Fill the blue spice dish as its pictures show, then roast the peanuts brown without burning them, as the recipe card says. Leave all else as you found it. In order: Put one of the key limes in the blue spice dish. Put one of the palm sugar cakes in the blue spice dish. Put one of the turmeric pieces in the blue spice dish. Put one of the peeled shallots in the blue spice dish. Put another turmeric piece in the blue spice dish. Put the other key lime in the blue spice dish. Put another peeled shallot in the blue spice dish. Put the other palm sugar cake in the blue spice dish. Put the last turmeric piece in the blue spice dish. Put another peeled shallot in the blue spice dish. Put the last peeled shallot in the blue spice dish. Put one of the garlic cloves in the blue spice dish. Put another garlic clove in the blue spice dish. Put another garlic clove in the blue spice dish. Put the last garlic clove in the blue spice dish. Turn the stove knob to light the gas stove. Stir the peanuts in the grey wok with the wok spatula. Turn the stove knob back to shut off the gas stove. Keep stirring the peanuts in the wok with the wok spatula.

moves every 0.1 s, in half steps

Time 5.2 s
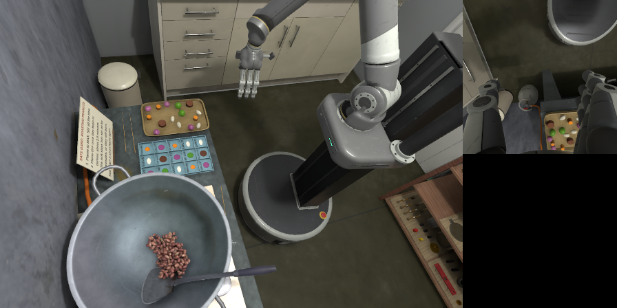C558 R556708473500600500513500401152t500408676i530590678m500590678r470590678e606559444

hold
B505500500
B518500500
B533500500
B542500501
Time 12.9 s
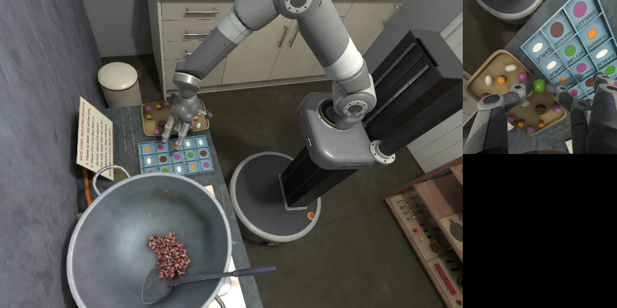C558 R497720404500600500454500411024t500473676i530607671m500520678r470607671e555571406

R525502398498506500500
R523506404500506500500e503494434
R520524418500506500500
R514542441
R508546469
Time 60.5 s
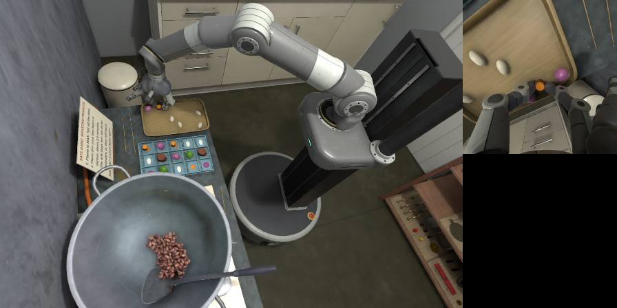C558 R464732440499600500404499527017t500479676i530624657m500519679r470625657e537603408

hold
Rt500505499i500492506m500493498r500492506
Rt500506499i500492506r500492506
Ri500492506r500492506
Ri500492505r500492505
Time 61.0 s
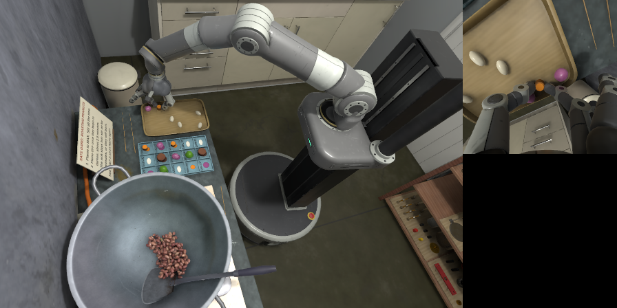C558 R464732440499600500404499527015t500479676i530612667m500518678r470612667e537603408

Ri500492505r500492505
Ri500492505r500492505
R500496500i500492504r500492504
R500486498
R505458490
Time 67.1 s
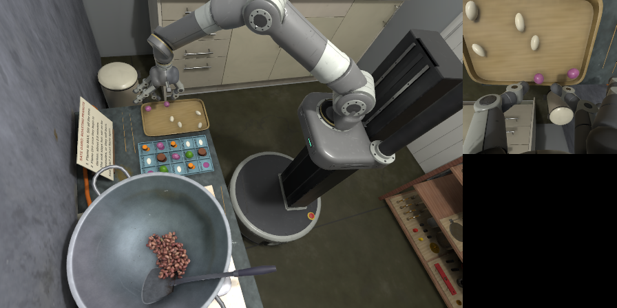C558 R471724445499600500403499475041t500467676i530625657m500531678r470623659e543593417

R500550498t500506500m500494500
R500528498t500505500m500495500
R502512500t500505500m500495500
Rt500505500m500495500
R500502500t500505500m500495500
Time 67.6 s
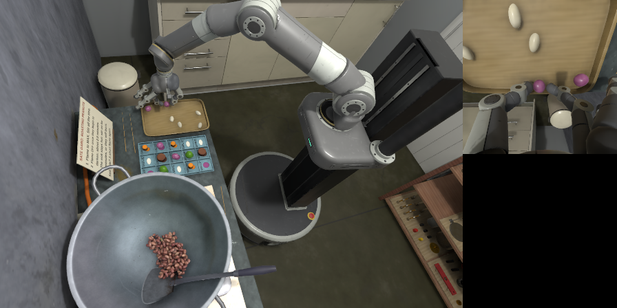C558 R471732445499600500403499475024t500475676i530625657m500523678r470624657e541598418

Rt500505500m500495500
Rt500501500m500499500
Rt500503499i500497503m500494498r500497503
Rt500504498i500493506m500492497r500493506
Rt500506498m500491497r500493506
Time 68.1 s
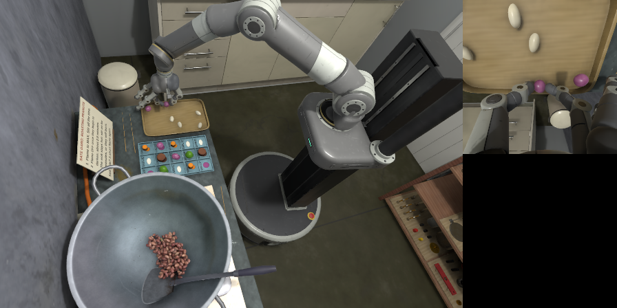C558 R471732445499600500403499475020t500477676i530621661m500520678r470620661e541598418

Ri500492506r500492506
R500496500i500492506r500492506
R500490498i500492506r500492506
R499464492i500492505r500492505
R501442480500498498500i500492505r500492505e512462477
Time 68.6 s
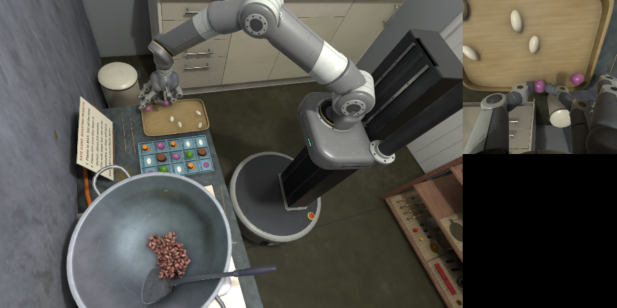C558 R471727444499600500403499475019t500478676i530609669m500520678r470608669e541595417

R496446450498488496500e508468467
R492466418495478492500i500493504r500494503
R491486400493472488500
R493496398491472489500r500496502
R493500398491472491500
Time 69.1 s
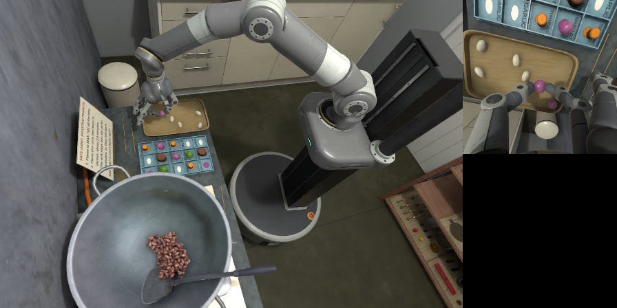C558 R469720420508600495411504454019t500478676i530601673m500520678r470601673e541592408

R491500398491472491500
R491500398489472491500
R493502400489472491500
R493500398489474491500
R493500398487474493500
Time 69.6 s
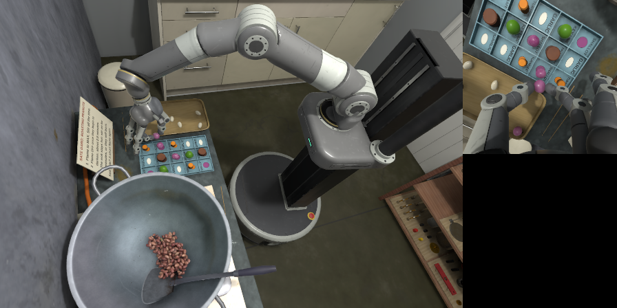C558 R467720391518598489427506432019t500478676i530601673m500520678r470600674e538598399

R491500398487472493500
R491502400487472493500
R493504398485474493500
R493510402485476493500
R494528420490484497500
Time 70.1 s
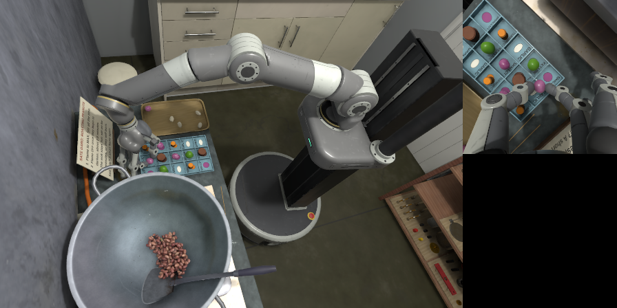C558 R465722364528594483447500415019t500478676i530601673m500520678r470600674e534612390

R496546442494490498500
R498546472
R499538492
R498520500
hold
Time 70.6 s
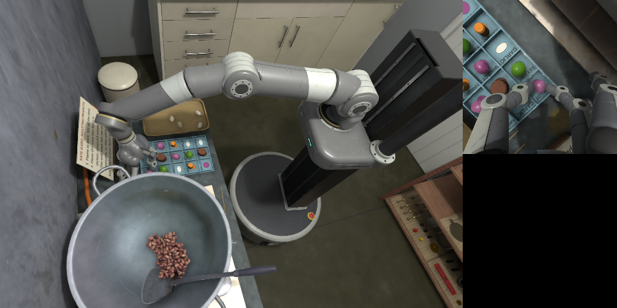C558 R465732358529594482450499414019t500478676i530601673m500520678r470600674e532623386

hold
hold
Rt500504499i500499500m500494499
R500498500t500501500m500498500
Rt500499500i500501500m500501500
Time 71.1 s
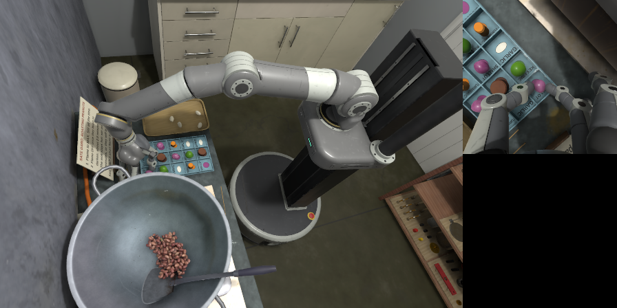C558 R465731358529594482449499414020t500477676i530600674m500521679r470600674e532623386

Rt500498500i500501500m500502500
Rt500496499m500503499
Rt500497500
Rt500497500i500509494m500503500r500510494
R500498500t500496500i500515490m500504500r500516490
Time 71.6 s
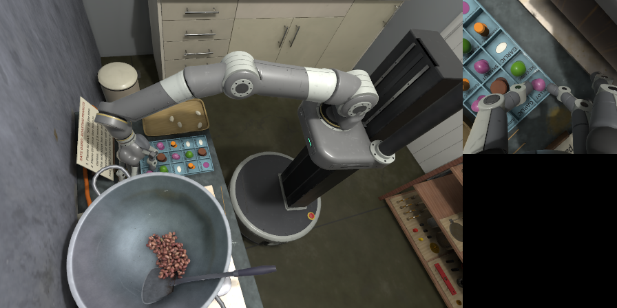C558 R465731358529594482449499414027t500474676i530605671m500524678r470605671e532623386

R500492500t500488500i500516489m500512500r500516489
R502480502t500488500i500513491m500512500r500513490
R503460510i500509493r500510493
R504446524500502500500i500506495
R506456556508516501500i500504497r500504497
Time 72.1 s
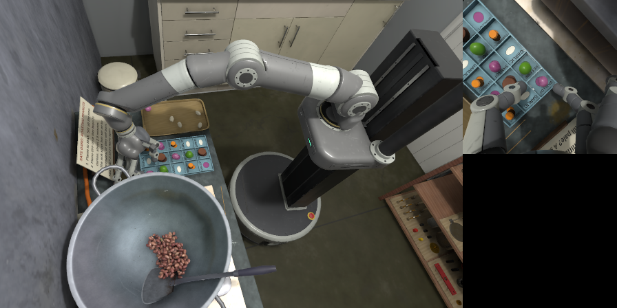C558 R465722362528594482447500415051t500462676i530623659m500536678r470624658e533615388

R510478585514530505500
R509492600517534507500i500501499
R505498602517536507500
R497502600515538507500
R491502599515538507500
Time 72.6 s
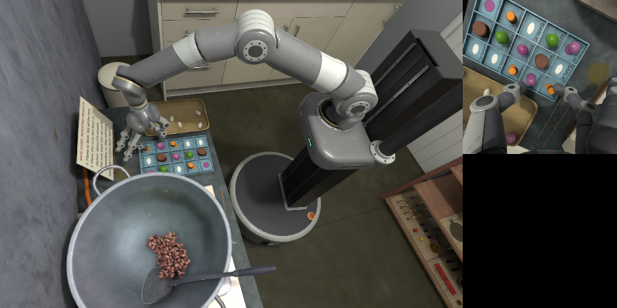C558 R466721390517598489421506439052t500461676i530624657m500537678r470624657e537600396

R487502601515536509500
R485502597513536509500e505490516
R485504597513538509500
R483504597513538511500
R479502598511536511500
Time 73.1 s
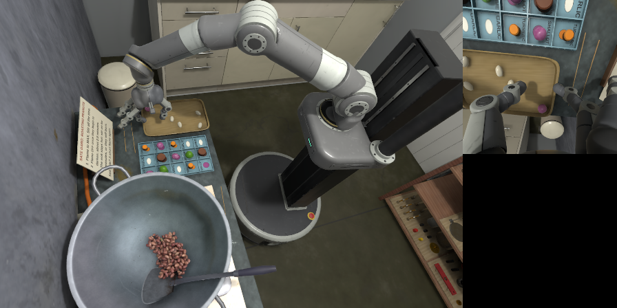C558 R461721417505600496404504472052t500461676i530624657m500537678r470624657e538598402

R475502592509534511500
R468504579507524510500
R464502561502512506500
R469500542502504502500
R478502526
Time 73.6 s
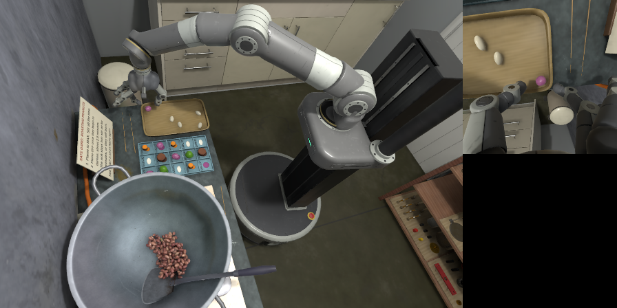C558 R452722435500600500401500488052t500461676i530624657m500537678r470624657e536605410

R489502511
hold
hold
hold
hold
hold
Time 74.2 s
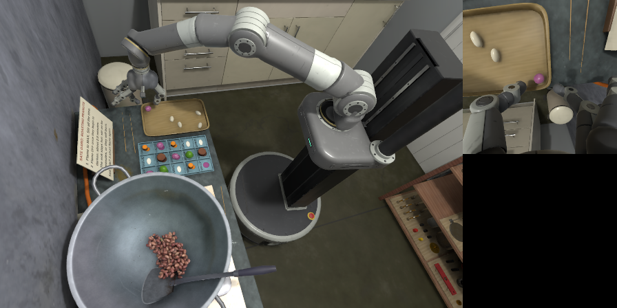C558 R452722436499600500401499487052t500461676i530624657m500537678r470624657e536607410

R508524499t500505500m500495500
R516546501
R516540501t500505500m500495500
R512520501t500505500m500495500
R512512501t500505500m500495500
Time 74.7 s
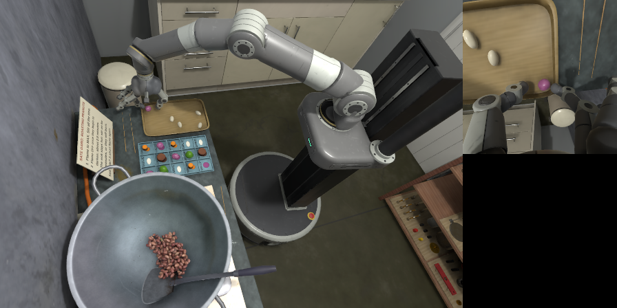C558 R454730436499600500401499487042t500466676i530624657m500532678r470624657e535608411

R512514501t500505500
R510518501t500505500
Rt500505500
R506518500t500505500
R504518500t500505500
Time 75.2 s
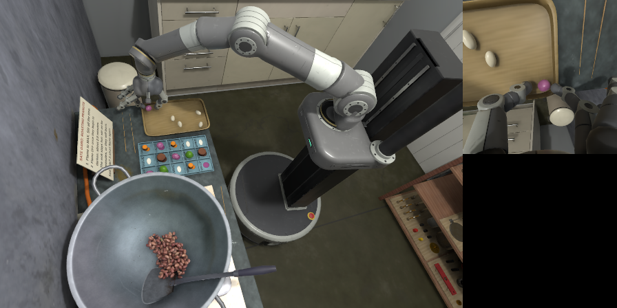C558 R455730436497600500401497487035t500473676i530624657m500531678r470624657e536607411

Rt500505500m500500501
Rt500505500m500501501
Rt500505500
Rt500505500m500501501
Rt500505500m500502501
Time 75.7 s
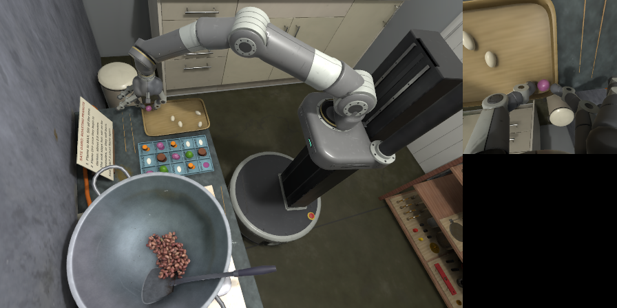C558 R455730436497600500401497487028t500480676i530624657m500531677r470624657e536607411

Rt500505500
Rt500505500
Rt500505500m500502502
R504514500t500505500
Rt500505500
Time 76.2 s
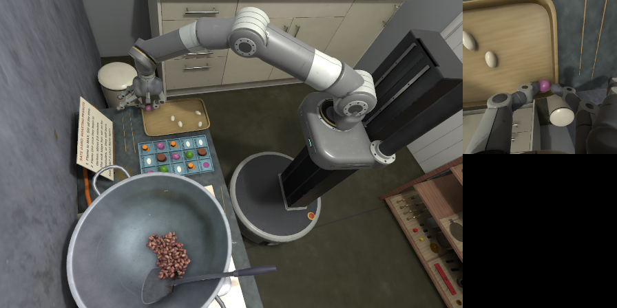C558 R455730436497600500401497487021t500487676i530624657m500532676r470624657e536608411

Rt500501499m500500501
Rt500503498i500495504m500495500r500495504
Rt500503498i500493506m500494500r500493506
Rt500503499i500492506r500493506
Ri500492506r500492506
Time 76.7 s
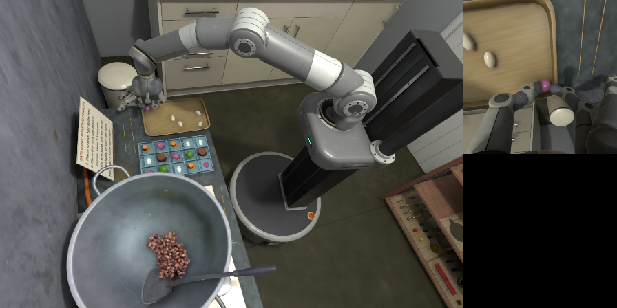C558 R454730436497600500401497487016t500491674i530618662m500530676r470619662e536608411

R508512501i500492506r500492506
Ri500492505r500492506
R506510502i500492505r500492505
Ri500492505r500494504
Ri500494504m500495500
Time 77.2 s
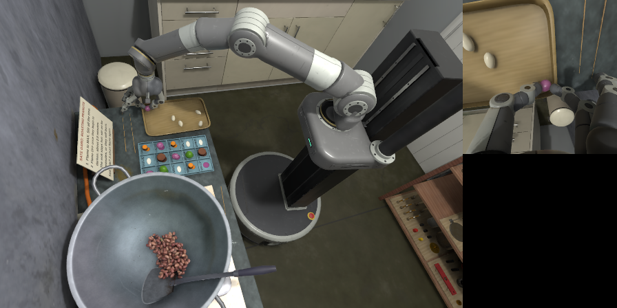C558 R455730436498600500401498487014t500492674i530606670m500530676r470607670e536608411

Ri500494504r500496502
Rr500497501
Rr500498501
R506510500500502496500r500497501
R506502500500516496500t500496501i500503498m500497501r500501499
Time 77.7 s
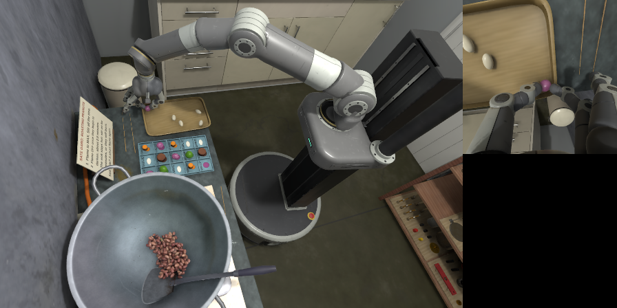C558 R455730436498600500401498487014t500492674i530601674m500530676r470603672e536608411

R506490502500536496500t500483502i500513492m500502501r500511493
R502480500500550498500t500473502i500516490m500508501r500520487
R500474500500558500500t500473501i500516489m500509501r500519487
R498476500500560500500i500513489r500512490
R496476498500560500500
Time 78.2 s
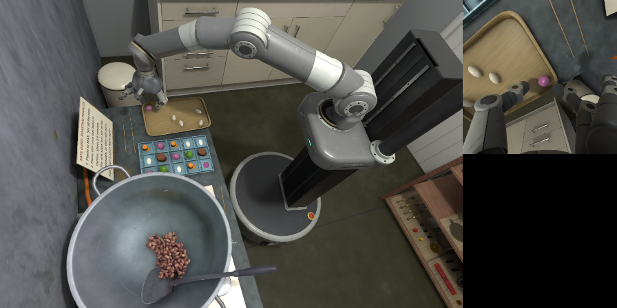C558 R455725436499600500406499534047t500465676i530619662m500536678r470623659e536606407

R494478498500560500500r500502498
R492480499500558500500i500503498r500503497
R488490501500552500500r500503497
R484502501500544500500r500505496
R488506499500528500500
